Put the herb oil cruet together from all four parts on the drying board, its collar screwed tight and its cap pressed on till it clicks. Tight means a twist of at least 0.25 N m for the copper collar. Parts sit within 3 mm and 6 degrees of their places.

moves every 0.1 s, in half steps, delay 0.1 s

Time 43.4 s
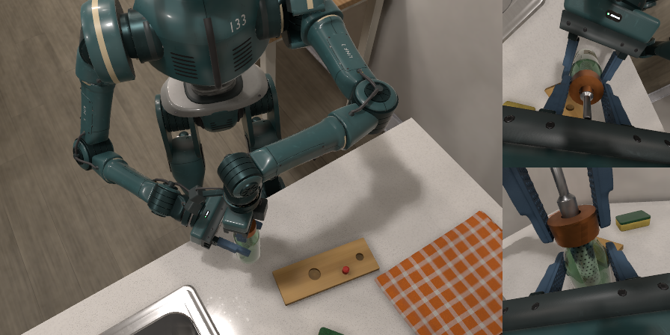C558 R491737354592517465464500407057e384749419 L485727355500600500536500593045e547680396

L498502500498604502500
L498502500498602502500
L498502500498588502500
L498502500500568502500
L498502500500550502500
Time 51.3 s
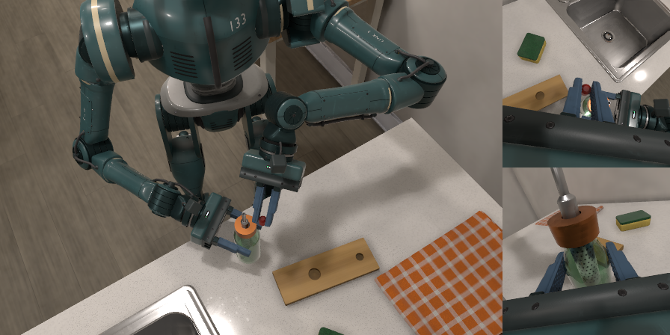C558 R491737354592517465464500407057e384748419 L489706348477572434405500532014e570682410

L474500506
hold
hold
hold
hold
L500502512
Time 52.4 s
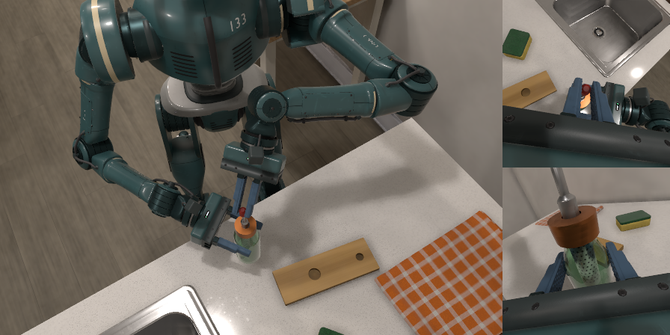C558 R491737354592517465464500407057e384748419 L484707353476572435406500534014e568682409

L500508502
L500508500
hold
hold
hold
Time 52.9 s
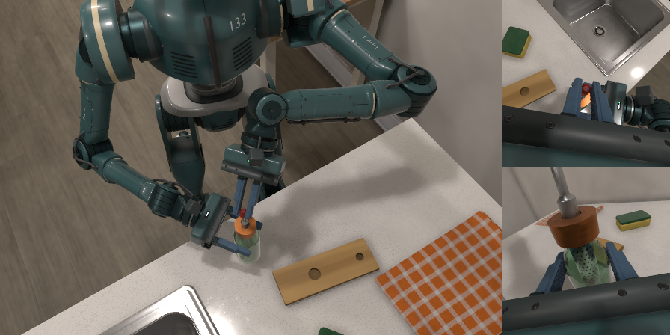C558 R491737354592517465464500407057e384748419 L484709353476572435406500534014e568683409

L500502500
L500506500
L500510500
L500510500
L500510500
L500514500
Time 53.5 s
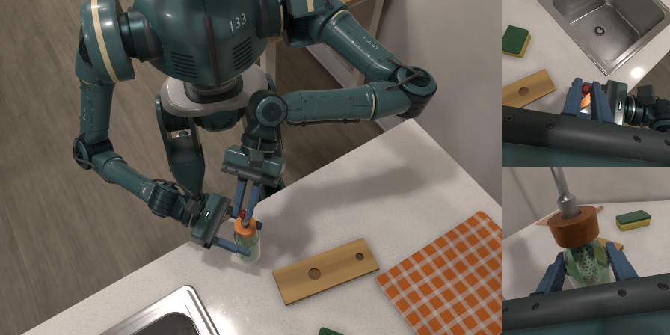C558 R491737354592517465464500407057e384748419 L484710353476571434406500534014e568684409

L500518500
L500522500
L500526500
R500500498500500500500 L500502500
hold
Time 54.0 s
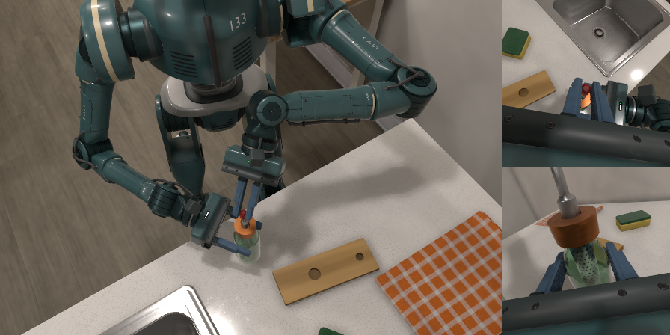C558 R491737354592517465464500407057e384748419 L484710353476570433406500534014e569685409

L498500498502500500500
hold
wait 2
L500498502502502500500
L500496502
hold
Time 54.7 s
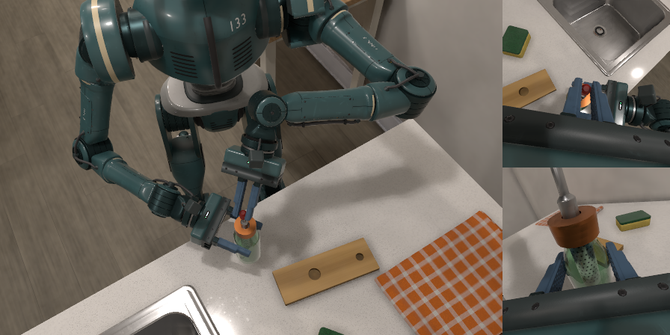C558 R491737354592517465464500407057e384748419 L484710353476572435406500534014e568685409

hold
L500500500
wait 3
R500500500500500500525 L500500502500500500526
hold
hold
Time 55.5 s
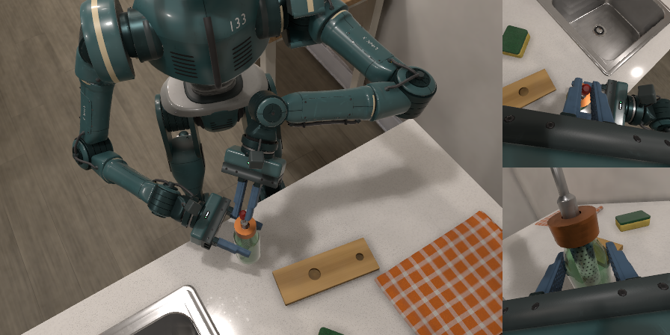C558 R491737353592517465464500407066e384748419 L484710353476572435406500535019e568685409

hold
hold
hold
R494500504 L502494502
R476496512 L504476506
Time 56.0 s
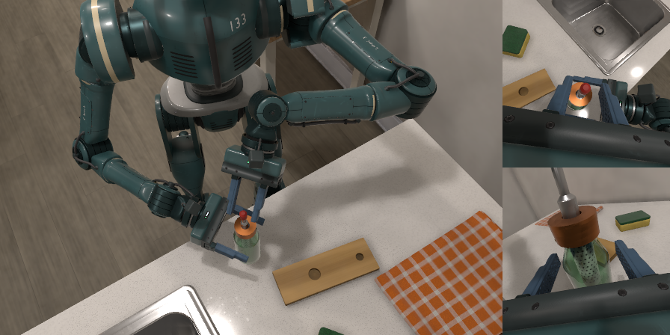C558 R491737353592517465464500407082e384748419 L484710353476572435406500535040e568685409

R454490519 L506460516
R434482527 L510450530
R424474529 L514446540
R426466529 L515448544
R438466527 L516460540
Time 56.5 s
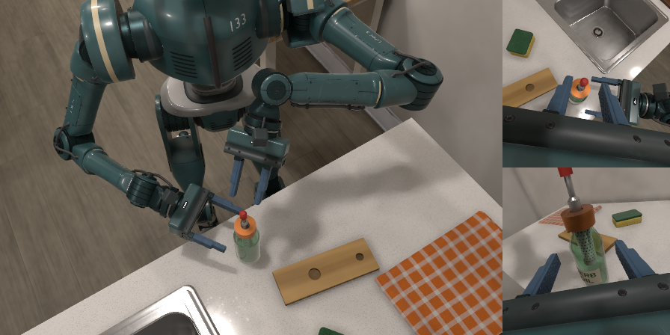C558 R475733360592518464464500407082e366741426 L487698360476572435406500534040e572677411

R454472519 L512472530
R470480512 L508480518
hold
R498498500
hold
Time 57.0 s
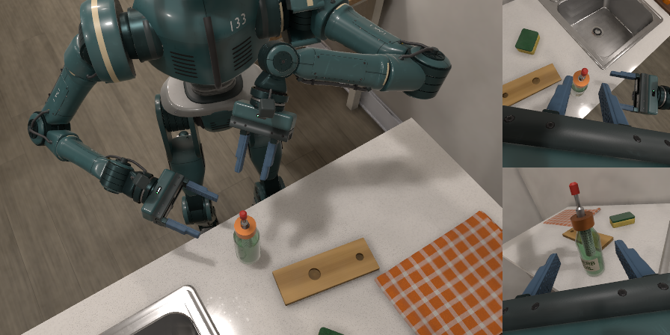C558 R466728363592517465464500407082e358736429 L489692366476572435406500534040e573675413

R500500500
L500500502
hold
L500500500
hold
hold
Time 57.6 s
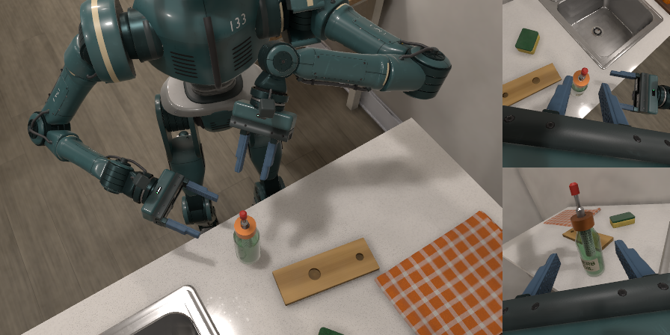C558 R466728363592517465464500407082e358736429 L489692366476572435406500534040e573675413

hold
hold
hold
hold
hold
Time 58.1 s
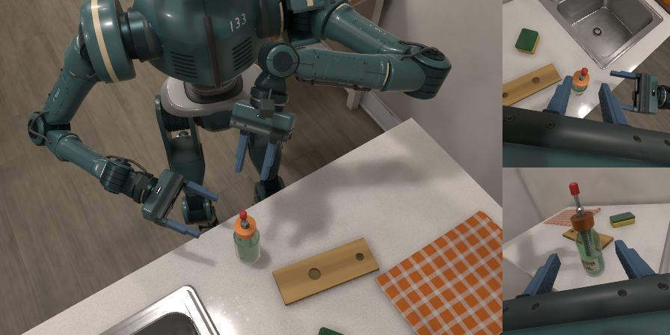C558 R466728363592517465464500407082e358736429 L489692366476572435406500534040e573675413

done
